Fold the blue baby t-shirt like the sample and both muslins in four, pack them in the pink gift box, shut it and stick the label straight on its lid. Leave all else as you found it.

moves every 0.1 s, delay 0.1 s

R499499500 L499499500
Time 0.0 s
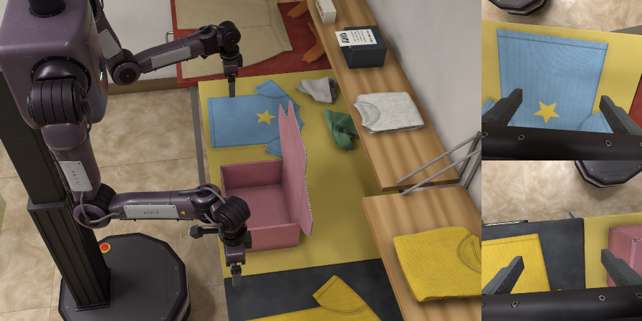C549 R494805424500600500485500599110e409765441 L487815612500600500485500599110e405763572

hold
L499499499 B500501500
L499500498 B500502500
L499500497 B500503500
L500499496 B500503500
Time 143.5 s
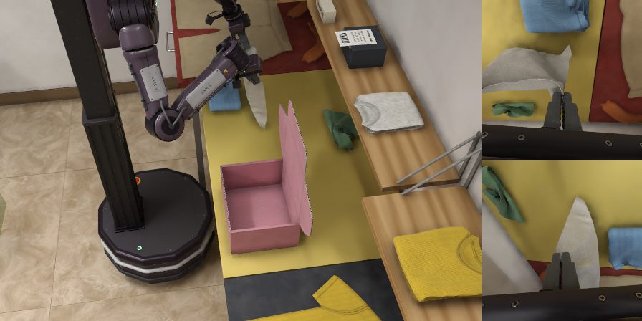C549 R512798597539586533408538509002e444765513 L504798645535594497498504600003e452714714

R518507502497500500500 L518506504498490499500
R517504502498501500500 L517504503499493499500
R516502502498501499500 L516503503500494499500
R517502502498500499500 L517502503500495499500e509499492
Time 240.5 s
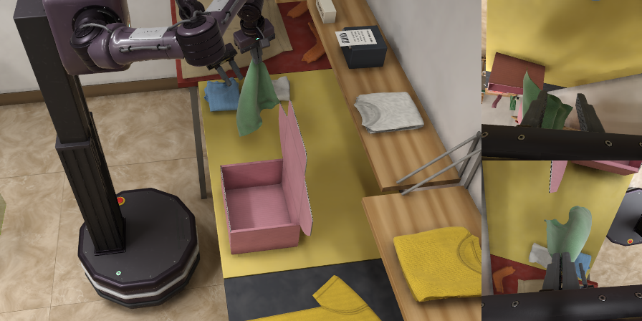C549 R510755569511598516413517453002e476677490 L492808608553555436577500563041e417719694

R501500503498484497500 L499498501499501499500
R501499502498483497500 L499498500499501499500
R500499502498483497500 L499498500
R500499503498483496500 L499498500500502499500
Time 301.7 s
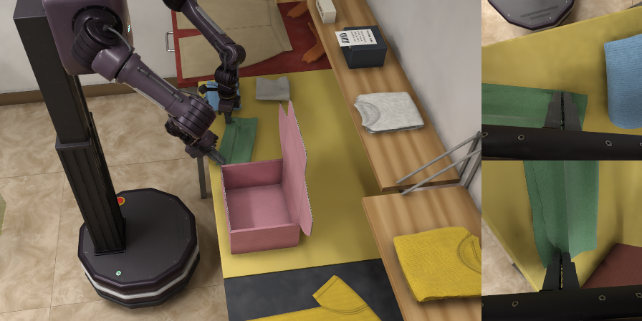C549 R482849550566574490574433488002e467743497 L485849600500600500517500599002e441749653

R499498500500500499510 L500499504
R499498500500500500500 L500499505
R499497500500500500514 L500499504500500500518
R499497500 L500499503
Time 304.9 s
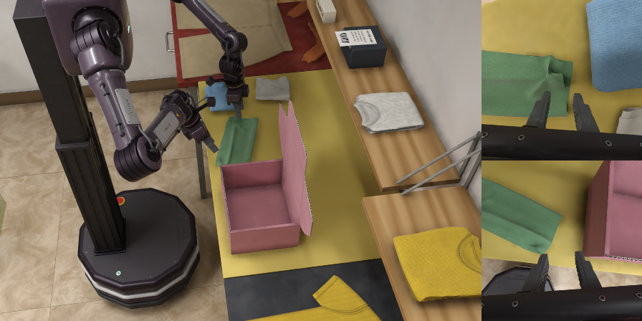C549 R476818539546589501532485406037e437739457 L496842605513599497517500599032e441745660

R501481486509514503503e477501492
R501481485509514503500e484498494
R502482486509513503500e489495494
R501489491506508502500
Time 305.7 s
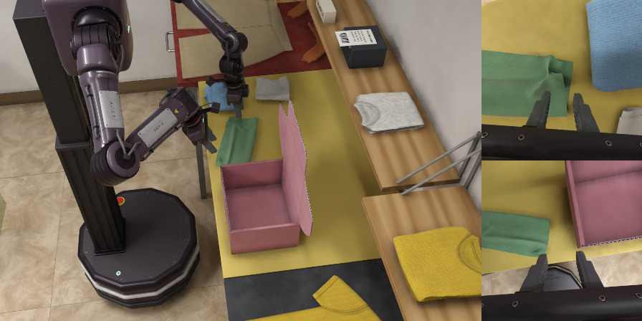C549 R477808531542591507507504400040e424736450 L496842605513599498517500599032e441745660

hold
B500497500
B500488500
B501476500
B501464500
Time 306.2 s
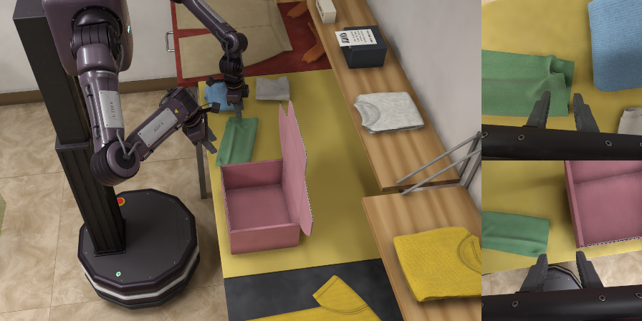C549 R477808530542591506507503400040e425736449 L496842604513599497517501599032e442745658

B501455500
B502449500
R499500498500500500500 L499499499 B502448500
R499500501 B501451500
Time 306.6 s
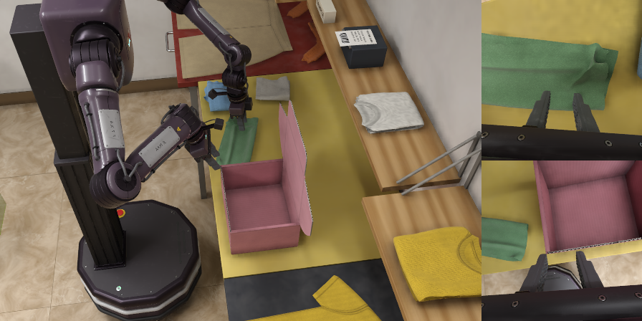C549 R480808511542591507507504400040e428736430 L499842584513599497517500599032e445745640

B501457500
B501466500
B501477500
B500489500
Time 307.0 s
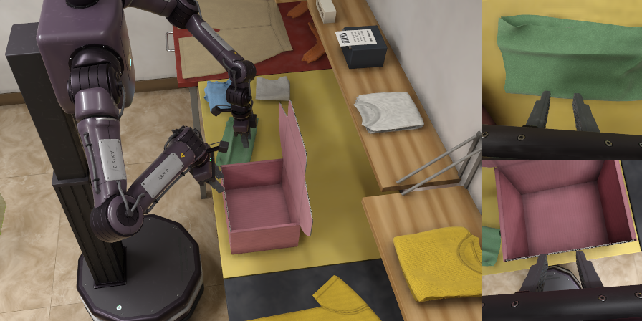C549 R484808491542591507507504400040e432737412 L503842565513599498517500599032e448745621

hold
hold
hold
hold
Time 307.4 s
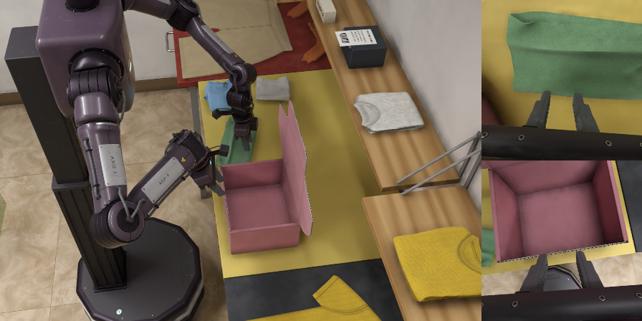C549 R484808490542591506508504400040e432737409 L503842563513599497517500599032e448745619

hold
hold
hold
hold
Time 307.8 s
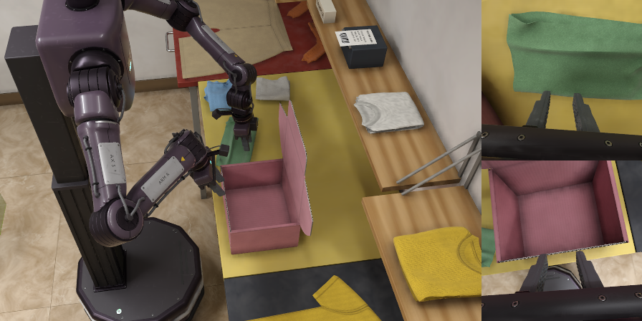C549 R484808489542591506507504400040e432737409 L503842563513599498517500599032e449745618

hold
R498499495502506501497 L494500495500500498500
R497498489504512503493 L488500488500500496500
R496497487505514503500 L486501485500499496500
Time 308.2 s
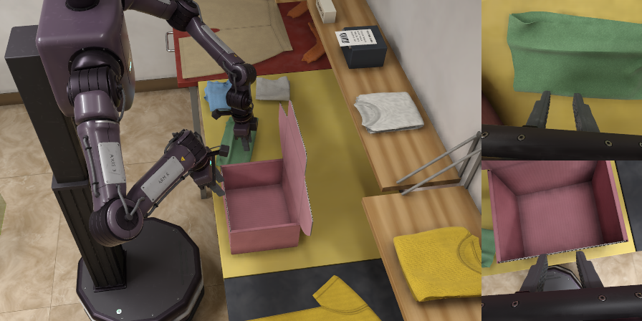C549 R484808489541591506504505400040e432736409 L503842562514599498517500599032e448745618

R496497487505514503490 L487501486499499496500
R496498487505514503500 L488501486499500496500
R496498488505514504496 L489501488500500496503
R496498488505514504500 L489501489500499496500
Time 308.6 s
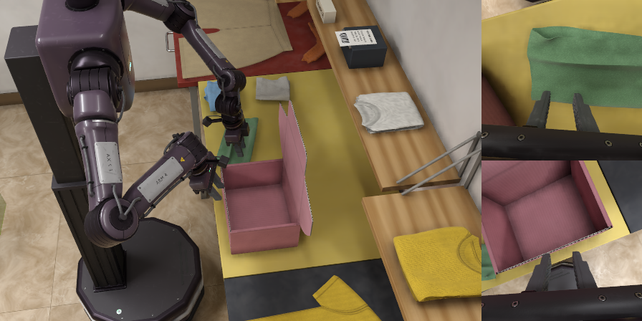C549 R483807483538592505482512402030e430733406 L497843556520598497516500599032e446747619

R496498487505514503497 L490500490499499496500
R496498486505514503500 L491500491499500496500
R496498487505514503496 L492500492500500495500
R497497488505514503500 L493501494500499495500
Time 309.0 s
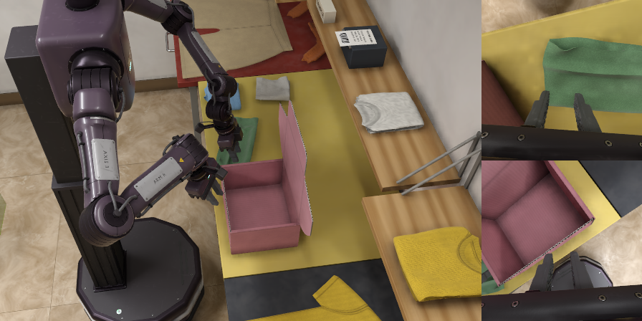C549 R482806477534594505461518410024e429727403 L493843551526597497515499599035e444749619

R496498488505514503497 L494500496499499496500
R496498487504514504500 L496500498499500496500
R496498487503514504497 L497499499500500496500
R497498487503515503500 L498499500
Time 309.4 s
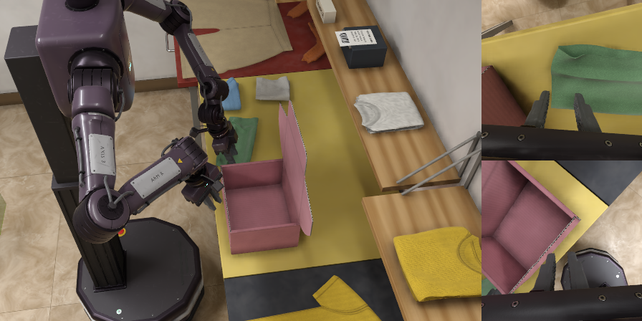C549 R481806471530595505442522422017e429719401 L491843548532595497514499599035e442750620

R496499487503515503496
R496498486503514503500
R496498486503514504500
R496498487503515504500
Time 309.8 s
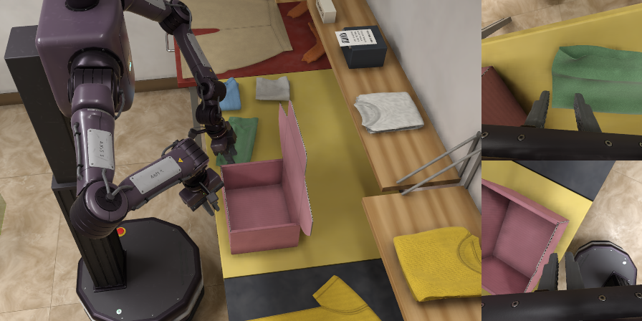C549 R480805465526597503425522438010e430711399 L491843548534594497514498599035e442750620

R496498487503515503497
R496499487503514503500
R496499486503514504495
R496498486503515504500
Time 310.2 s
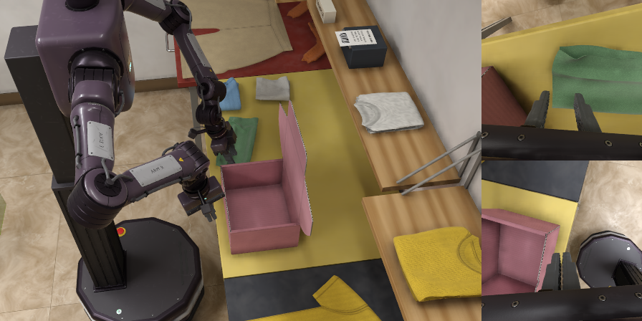C549 R478805459521598502412520458003e431701399 L491843548534594497514498599035e442750620

R496498488503514503500
R497498493501508502500
R498499498
R499499500500500500500
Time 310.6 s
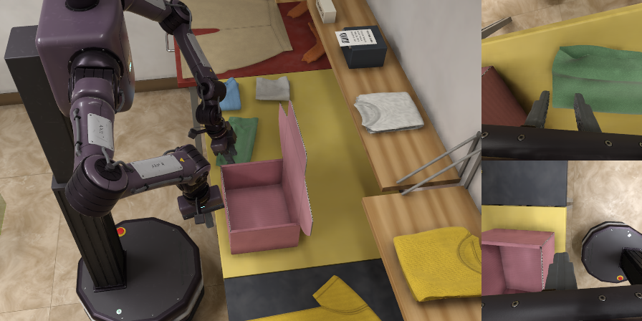C549 R477804454517599502404517476000e432693400 L491843548534594497514498599035e442750620

hold
hold
L500503500
L501507499
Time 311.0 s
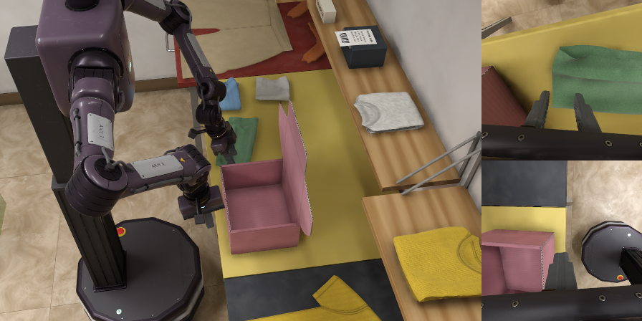C549 R478804454517599502404517476000e433693400 L491843548534594497514498599035e442750620

L501508499
L501508499
L501508499e504500495
L500508499e504500495
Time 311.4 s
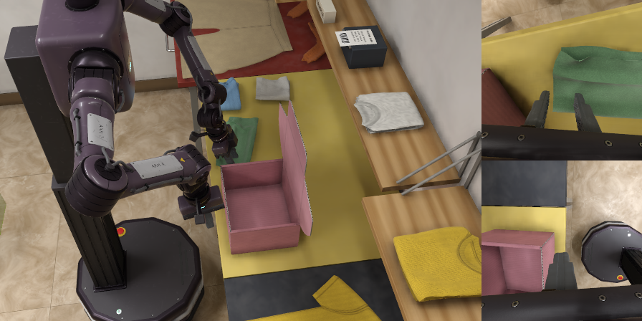C549 R478804454517599502404517476000e433693400 L492847547534594497514498599035e442751618

L501507499499500499500
L501507500
L500504501
hold
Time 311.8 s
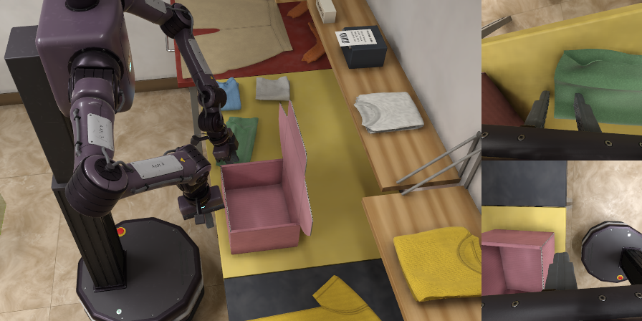C549 R478804454517599502404517476000e433693400 L493850547535594496514499599035e443751617

hold
hold
L499501500
L499502500
L498503501
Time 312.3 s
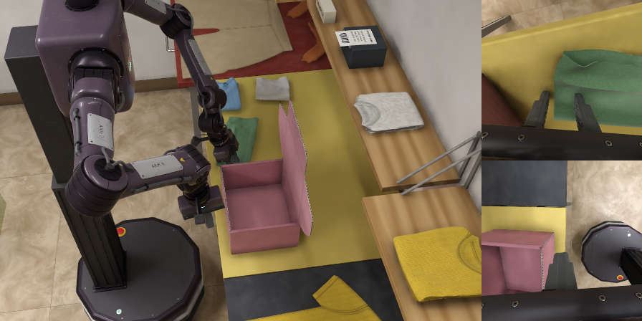C549 R478804454517599502404517476000e433693400 L493851547535594496514499599035e443751616

L498503501500500500495
L499503502
L499503503500500501490
hold
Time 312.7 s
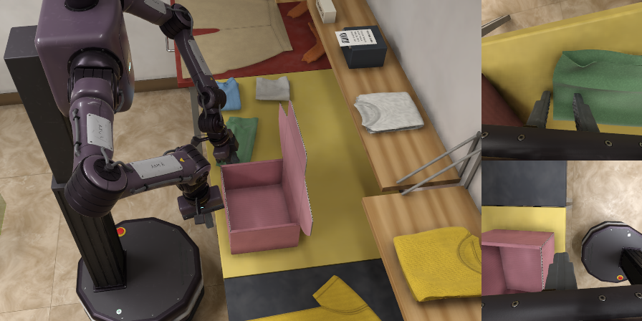C549 R477804454517599502404517476000e432693400 L493851547535594497514498599026e443751616

L498503503499500500494
L498502504
L498502504500500500494
L499502504
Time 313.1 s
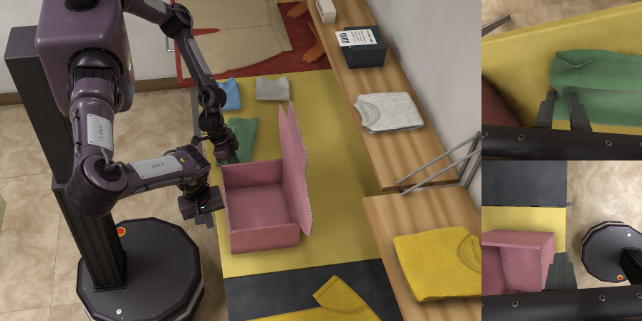C549 R478804454517599502404517476000e432694399 L493851548535594497514499599015e443751617

L499503504500500501495
L499503505
L499503505500500500497
L499503505
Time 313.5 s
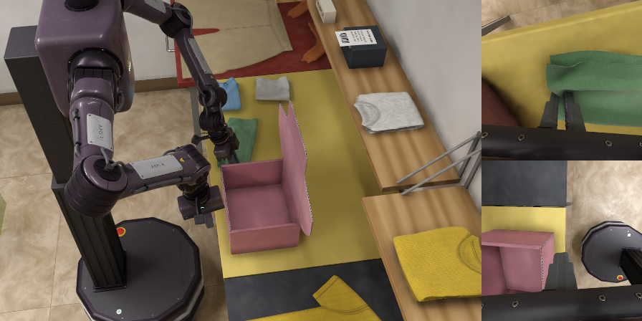C549 R477804454517599502404517476000e432693399 L493851549535594497514499599005e443751617

L498503505
L499503506
hold
L499503504
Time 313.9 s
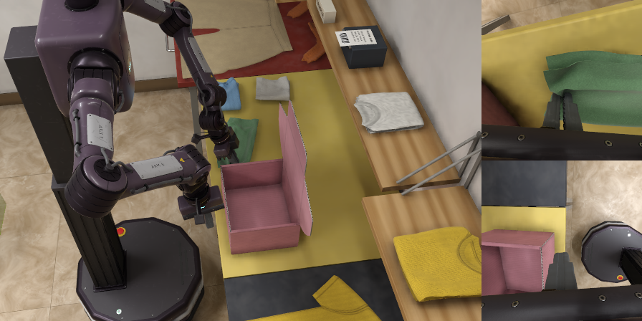C549 R477804454517599502404517476000e432693399 L493851550535594496514499599004e443750618

hold
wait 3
L499496504500500501500
L499492506501500502500
L500490506501500501495
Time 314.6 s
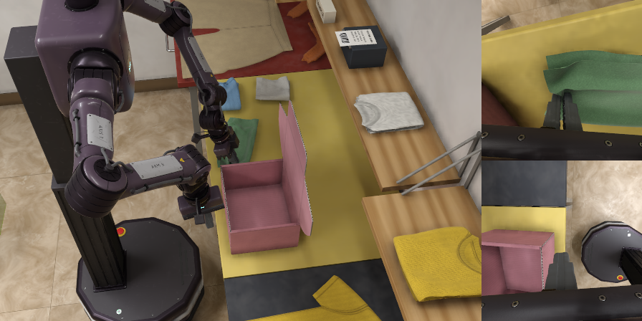C549 R478804454517599502404517476000e432694399 L493850550534594496514499599003e442750619

L499489505501500501500
L500488504500500502500
L500488503500500502500
L500488504
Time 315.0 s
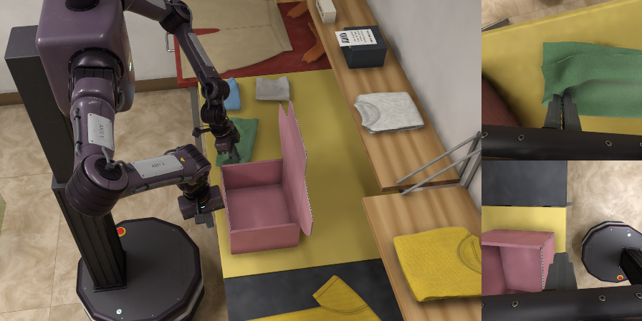C549 R478804454517599502404517476000e433693400 L493846552532595497514498599002e442749621

L499488504501500501500
L500488504500500502500
L500489504500500502500
L499493503
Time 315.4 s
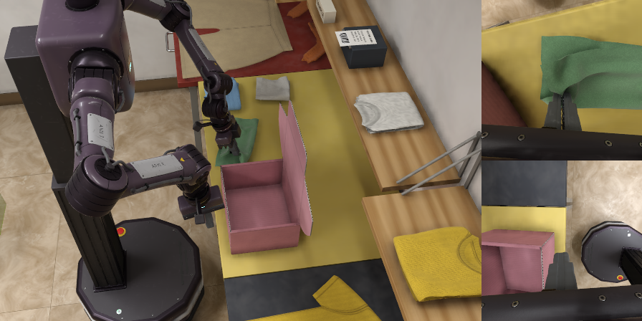C549 R478804454517599502404517476000e433693400 L494841554530595498514498599002e442748622

hold
hold
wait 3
L499501500
hold
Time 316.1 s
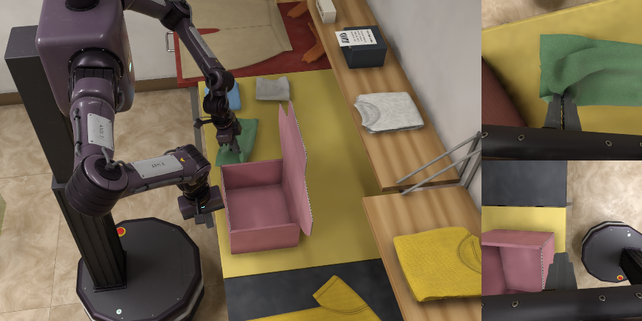C549 R478804454517599502404517476000e433693400 L494839554529596498514498599002e442748623

hold
L499499501
hold
L499502500
L498508497
L497513495500500501500
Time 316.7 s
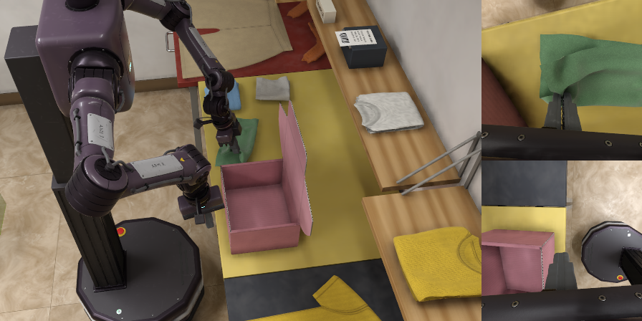C549 R478804454517599502404517476000e433693400 L494840554529596498514498599002e442748623

L497513496e504503492
L497512496e504502493
L498510495499499500500
L497509496499499501500
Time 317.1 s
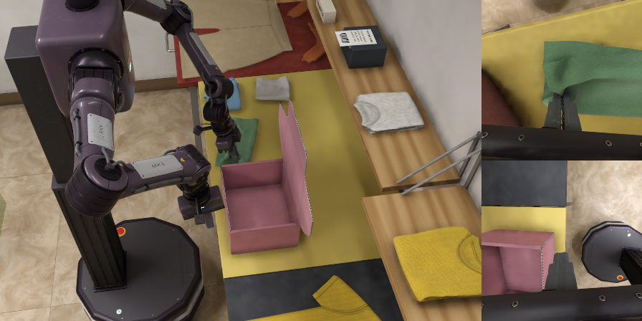C549 R478804454517599502404517476000e433693400 L493845552528596498514498599002e443750619

L497507496499500501500
L497506496
L498504497499500501500
L498502497499500501515
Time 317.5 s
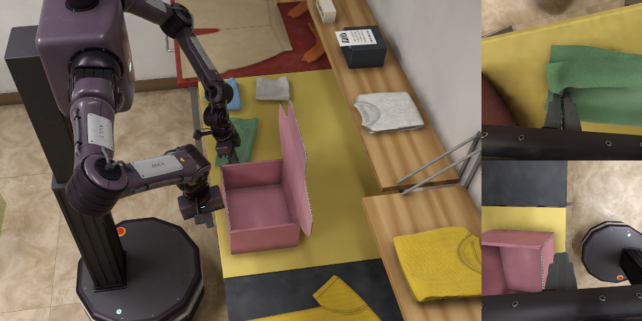C549 R478804454517599502404517476000e433693400 L492849549527596497514499599002e443751617

L498500496500500500507
L498499496500500500513
L498499496
L499500496500500500521
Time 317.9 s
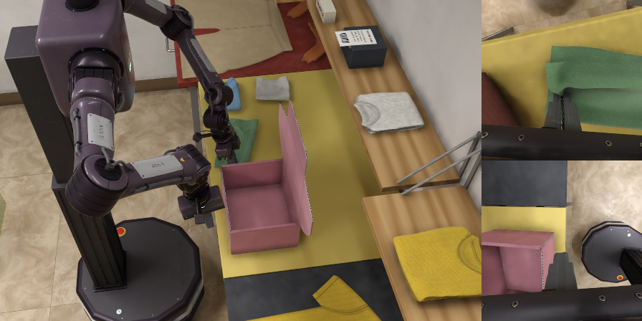C549 R478804454517599502404517476000e433693400 L492850548526597497513500599002e443752616

L499500496
L499499498500500500520
L498499499
L499498500
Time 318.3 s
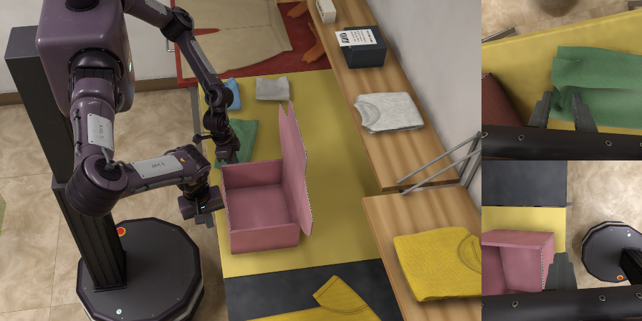C549 R478804454517599502404517476000e433693400 L492850546526597497513500599030e444752614

L499497500
L500494502500500500503
L500491504
L501489505
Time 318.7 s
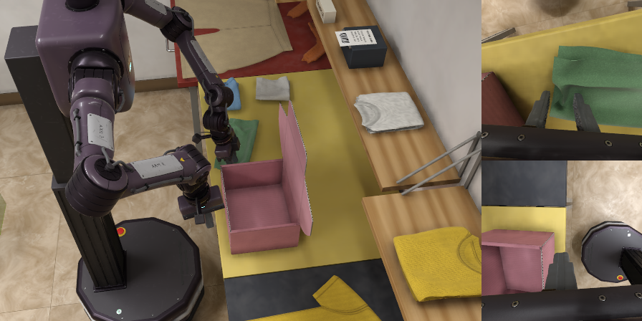C549 R478804454517599502404517476000e433693400 L492849546525597497514500599033e444752614

L501488506
L500490505
L500495503
hold
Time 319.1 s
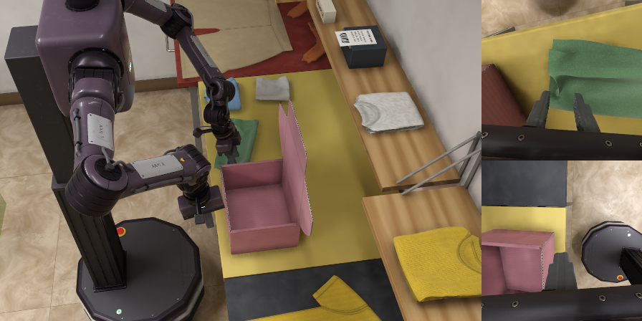C549 R478804454517599502404517476000e433693400 L492844548525597497513500599033e443751617

hold
hold
L499501501501500504500
L498503502501501509500e510499486
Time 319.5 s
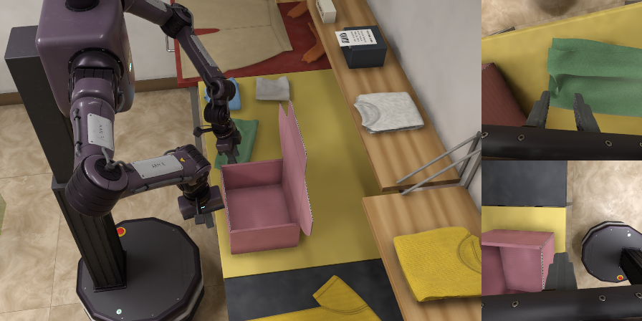C549 R478804454517599502404517476000e433693400 L493844548525597497514500599033e443751617

L498504502501501511500
L500504502502501511500
L499504501502501511500
L499504501501501511500
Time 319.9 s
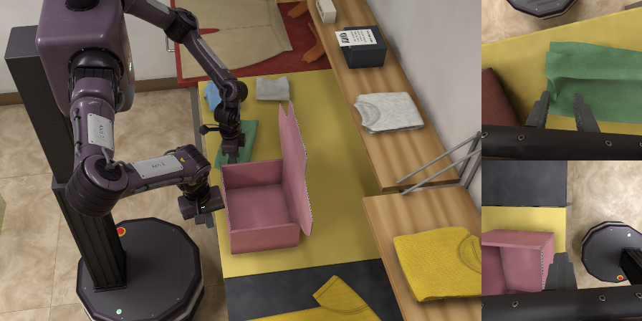C549 R478804454517599502404517476000e433693400 L493846548509600499515500599033e447751611

L498504502501500507500
R498499501 L498504501
L498506501
L499507501
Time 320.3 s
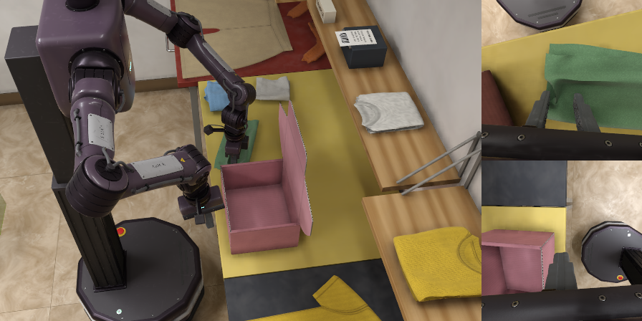C549 R478804454517599502404517476000e433693400 L492848548500600500515500599033e450751605

L499507501
L499506500
hold
hold
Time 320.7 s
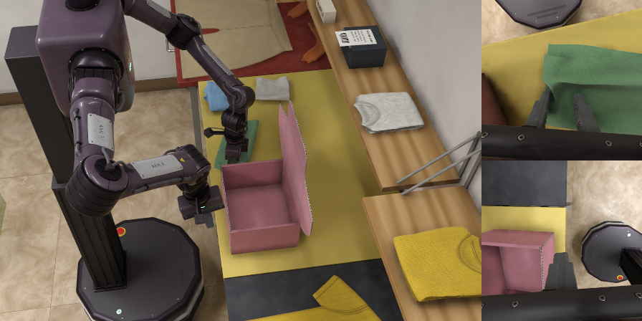C549 R477804454517599502404517476000e433693400 L492851549500600500515500599033e450752603

L499499501
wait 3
L499500501
L499501501
L499502500
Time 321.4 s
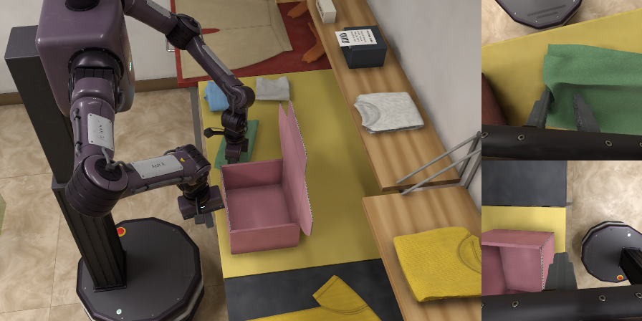C549 R477804454517599502404517476000e433693400 L492851549500600500515500599033e450752603

L499502500
L499503501500500500496
hold
hold
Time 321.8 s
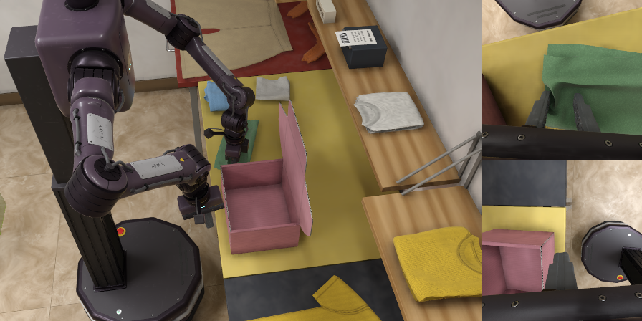C549 R477804454517599502404517476000e433693400 L492852549500600500515500599033e450752603

L499502501
hold
hold
L498503502499500500495
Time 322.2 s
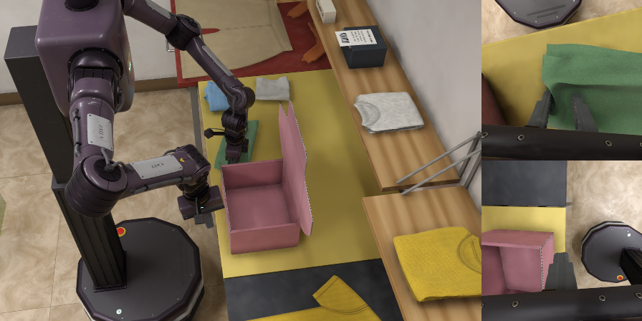C549 R477805454517599502404517476000e432694399 L493852548500600500515500599029e450752603

hold
L498502502500500500500
hold
L498503502500500500495
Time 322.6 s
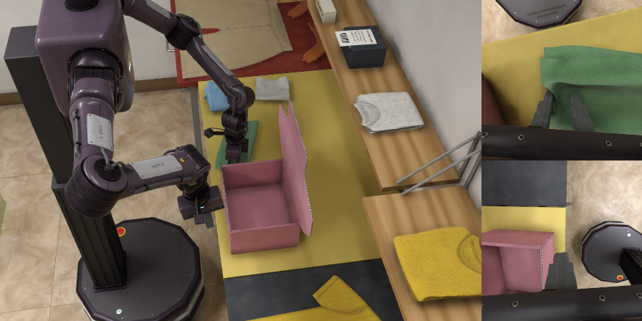C549 R477804454517599502404517476000e432693399 L493852549500600500515500599025e450752603

hold
L498503502
hold
L498503502500500500494
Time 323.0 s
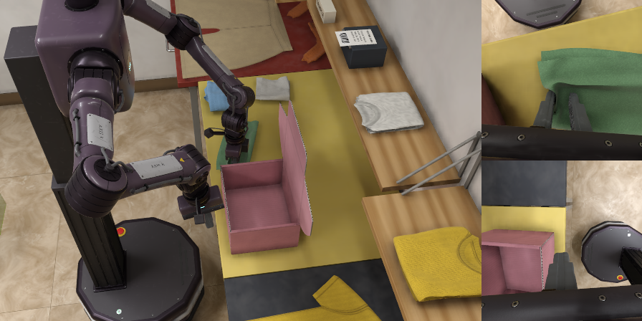C549 R477804454517599502404517476000e432693399 L493852549501600500515500599020e450752603

hold
L498504502
hold
L498503502500500500494
hold
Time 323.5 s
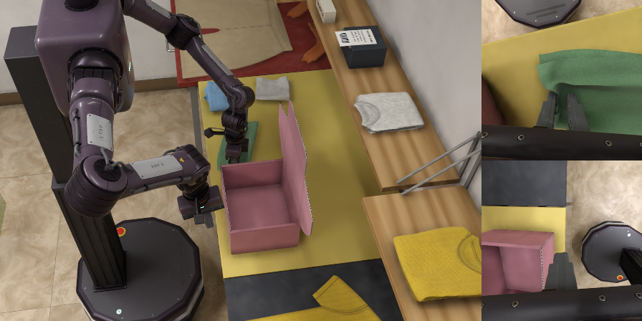C549 R477804454517599502404517476000e432693399 L493852549501600500515500599010e450752603

L498503502
L498504502
L498504502499500500497
hold
L498503503500500501503
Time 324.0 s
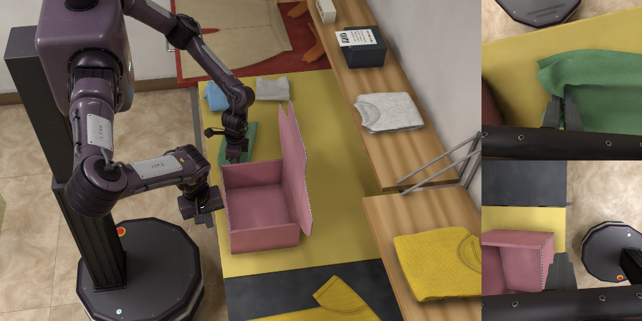C549 R477804454517599502404517476000e432693399 L493852549501600500516500599005e450752604

hold
L498503502500500500495
L498504503
hold
